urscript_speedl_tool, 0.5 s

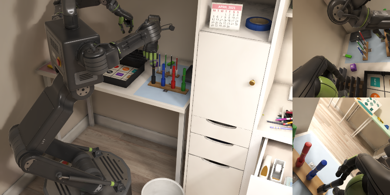R 38 865 1674, 1 100 0, -16 0 -99, 21, tips 15 28 124, 24 64 125, 7 65 125, -10 40 66, -21 40 59. L -115 761 1862, 0 100 0, -98 0 -17, 8, tips 15 -30 124, 15 -63 125, 6 -44 75, -10 -40 66, -22 -39 59. Base. Camera 1006, 0 55 84, 100 0 0

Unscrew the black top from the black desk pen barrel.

speedl(in_tool([-0.001, -0.001, 0.001, -0.01, 0.00, 2.20]), a=5) # right
rq_move(198) # right
set_thumb([0.000, 0.000, 0.000]) # right
set_index([0.000, 0.000, 0.000]) # right
set_middle([0.000, 0.000, 0.000]) # right
set_ring([0.000, 0.000, 0.000]) # right
set_little([0.000, -0.001, 0.003]) # right
speedl(in_tool([0.001, 0.000, 0.000, 0.00, 0.00, 0.00]), a=5) # left
rq_move(233) # left
set_thumb([0.000, 0.000, 0.000]) # left
set_index([0.000, 0.000, 0.000]) # left
set_middle([0.000, 0.000, 0.000]) # left
set_ring([0.000, 0.000, 0.000]) # left
set_little([0.000, 0.000, 0.000]) # left
set_base([0.000, 0.000, 0.000])
